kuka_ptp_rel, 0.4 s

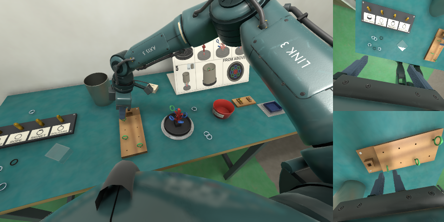R joints 108 0 -130 75 -47 47 142, 496 56 67, -2 26 -97, -100 0 2, 24. L joints -17 118 30 105 118 -92 27, 388 378 289, 0 0 -100, 0 -100 0, 110. Torso joints 407. Base. Head -15 48. Camera 105 -20 482, 64 -17 -75, -25 -97 0

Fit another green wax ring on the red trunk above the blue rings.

R: PTP_REL {A1 -0.56, A2 -0.18, A3 -0.26, A4 -0.24, A5 -0.18, A6 -0.41, A7 -0.06}
L: PTP_REL {A1 -0.04, A2 0.03, A3 0.01, A4 -0.05, A5 0.02, A6 0.01, A7 -0.03}
